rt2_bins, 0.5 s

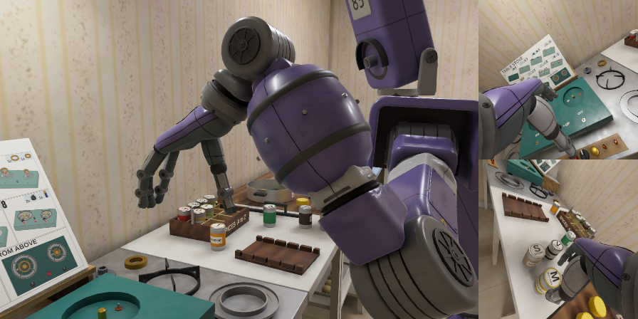R 287 -406 930, 0 0 -100, 83 55 0, 37, tips 15 11 124, 15 82 125, 7 44 74, -10 41 66. L 370 442 1146, 0 0 -100, -100 0 0, 96, tips 15 12 123, 21 -106 124, 4 -106 125, -13 -107 122. Base. Camera 124 882 1292, 36 -92 -17, -93 -36 -1

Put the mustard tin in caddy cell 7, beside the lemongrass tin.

0 128 129 110 128 128 128 156 128 128 128 128 128 128 128 128 128 128 128 128 128 128 128 128 128 128 0 128 128 128 128 128 128 128 128 128 128 128 128 128 128 128
